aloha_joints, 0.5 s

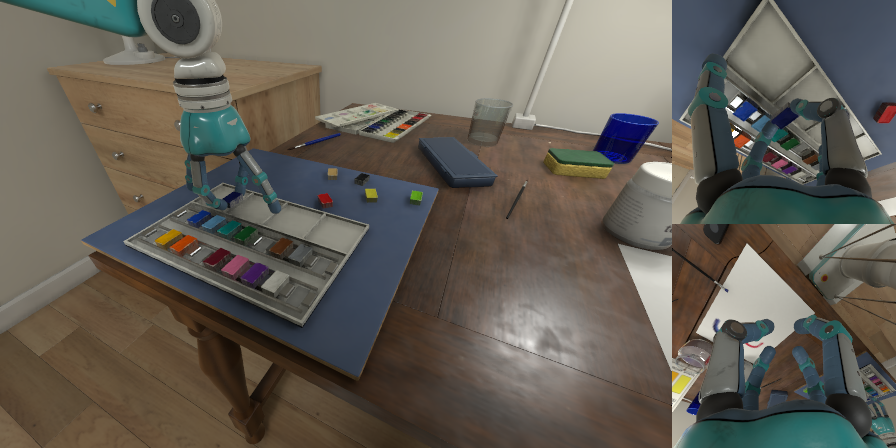R joints 71 77 -58 134 97 -90 -18, 336 -271 209, 0 1 -100, 0 100 1, 34, tips 0 -24 123, 24 0 123, 0 24 123, -24 0 123. L joints 52 74 -67 112 -103 73 54, 399 356 46, 0 0 -100, 100 8 0, 24, tips 0 18 123, 77 0 122, 0 -19 123, -78 0 121. Torso joints 419. Base. Head 29 37. Camera 153 42 266, 70 39 -60, 48 -87 0
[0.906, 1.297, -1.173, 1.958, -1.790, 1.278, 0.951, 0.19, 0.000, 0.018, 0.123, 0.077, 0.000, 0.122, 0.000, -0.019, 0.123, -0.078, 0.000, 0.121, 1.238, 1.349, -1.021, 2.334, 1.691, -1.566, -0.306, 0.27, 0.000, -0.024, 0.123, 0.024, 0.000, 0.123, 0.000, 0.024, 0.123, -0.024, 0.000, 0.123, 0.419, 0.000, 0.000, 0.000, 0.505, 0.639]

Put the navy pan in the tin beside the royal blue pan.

[0.773, 1.502, -1.169, 2.048, -1.774, 1.142, 0.819, 0.07, 0.000, 0.010, 0.119, 0.076, 0.000, 0.122, 0.000, -0.008, 0.117, -0.075, 0.000, 0.122, 1.238, 1.349, -1.021, 2.334, 1.690, -1.566, -0.306, 0.27, 0.000, -0.024, 0.123, 0.024, 0.000, 0.124, 0.000, 0.024, 0.124, -0.024, 0.000, 0.124, 0.419, 0.000, 0.000, 0.000, 0.508, 0.638]
